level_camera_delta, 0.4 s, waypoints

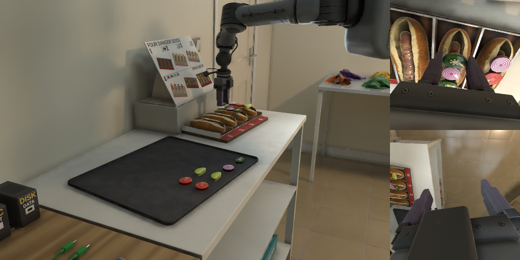R 719 6 1696, 0 100 0, 97 0 -24, 94. L 131 435 1697, 0 100 0, 57 0 82, 45. Base. Camera 529, 0 32 95, 100 0 0

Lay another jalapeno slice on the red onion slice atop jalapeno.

R500500500 L500517500501500500512 B500500500
